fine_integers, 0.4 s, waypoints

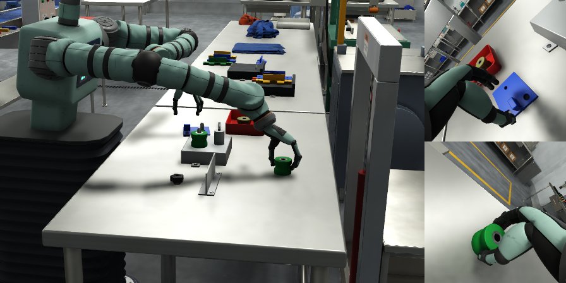R 736 -230 26, 0 0 -100, 97 -24 0, 43, tips 13 11 104, 20 66 105, 5 66 105. L 405 93 73, 0 0 -100, -98 -19 0, 59, tips 13 -3 105, 20 -75 106, 5 -75 106. Base. Camera 777 -1846 603, -14 94 -31, 99 15 1
73650,-22997,2605,24754,19289,11,4254,1264,1065,10434,2014,6564,10518,518,6595,10505,40520,9273,7291,24214,-20010,-31,5870,1315,-328,10477,2010,-7457,10550,524,-7461,10567,0,0,0

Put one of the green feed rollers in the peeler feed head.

73572,-23018,2897,24752,19282,10,2554,1473,3683,9840,1887,5226,10317,521,5287,10205,40496,9266,7308,24218,-20014,-31,5861,1292,-292,10481,2006,-7446,10549,519,-7430,10569,-8,14,1
